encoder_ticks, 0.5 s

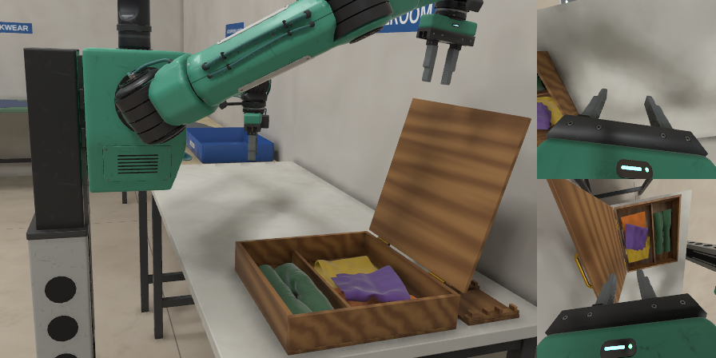R joints 123 32 -106 66 118 -109 -58, 660 -274 1336, -12 0 -99, -99 -1 12, 37. L joints 84 54 -78 137 92 -97 64, 394 199 1084, 1 0 -100, 33 95 0, 70. Torso joints 709. Base. Camera -6 -1226 1378, 29 92 -24, 96 -29 4
3448,2417,836,2796,3391,811,1392,37,3001,2658,1158,3604,3092,941,2774,70,709,0,0,2048

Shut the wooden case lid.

3433,2367,838,2723,3394,800,1372,37,3000,2659,1158,3605,3092,942,2774,70,710,0,0,2048
